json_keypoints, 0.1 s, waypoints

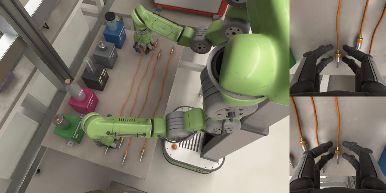R 456 -237 19, 0 -1 -100, 100 2 0, 24, tips 18 -20 147, 18 20 146, -18 19 146, -18 -20 147. L 456 317 19, 0 1 -100, -100 0 0, 24, tips 18 20 147, 18 -20 147, -18 -20 147, -18 20 147. Base. Camera 181 453 962, 18 -39 -90, -95 -30 -6
{"right": {"points": [456.1, -235.5, 139.5, 433.7, -237.4, 19.6, 477.5, -236.5, 19.4], "thumb": [18.4, -19.8, 146.7], "index": [18.4, 19.9, 146.5], "middle": [-18.4, 19.5, 146.3], "ring": [-18.4, -19.9, 146.5]}, "left": {"points": [456.0, 315.5, 139.4, 434.5, 317.2, 19.3, 478.1, 317.0, 19.4], "thumb": [18.4, 19.9, 146.6], "index": [18.4, -19.7, 146.8], "middle": [-18.4, -19.7, 146.8], "ring": [-18.4, 19.8, 146.7]}, "base": [0.0, 0.0, 0.000]}

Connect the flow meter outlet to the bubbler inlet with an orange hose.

{"right": {"points": [455.5, -235.3, 133.1, 438.2, -237.1, 13.1, 472.6, -236.4, 13.1], "thumb": [18.4, -14.8, 146.7], "index": [18.4, 14.9, 146.5], "middle": [-18.4, 15.5, 146.3], "ring": [-18.4, -14.8, 146.5]}, "left": {"points": [456.3, 317.4, 132.9, 438.8, 317.3, 13.0, 473.2, 317.2, 12.9], "thumb": [18.4, 14.9, 146.6], "index": [18.4, -14.7, 146.8], "middle": [-18.4, -14.7, 146.8], "ring": [-18.4, 14.8, 146.7]}, "base": [0.3, 0.2, 0.000]}
